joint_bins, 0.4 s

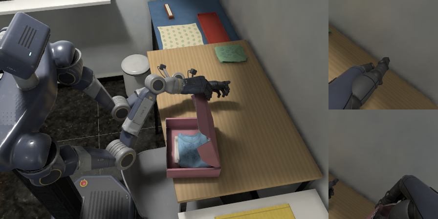R joints -35 56 -13 72 -29 -69 35, 628 149 1123, 54 8 -84, 83 12 55, 2, tips 16 31 124, 21 49 125, 4 48 123, -13 47 121, -27 50 109. L joints 2 37 23 61 41 -39 22, 740 252 966, 62 -71 -32, -74 -67 3, 0, tips 64 -95 80, 23 -81 105, 4 -84 111, -13 -78 105, -31 -69 91. Torso joints 601. Base. Camera 445 -641 1996, 1 63 -78, 100 -3 -1

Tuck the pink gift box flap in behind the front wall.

131 116 122 136 113 144 139 134 127 111 128 128 150 127 128 146 129 128 147 129 127 147 128 128 128 128 128 128 128 128 0 128 128 128 128 128 128 128 128 128 128 128 128 128 128 128 128 128 128 128
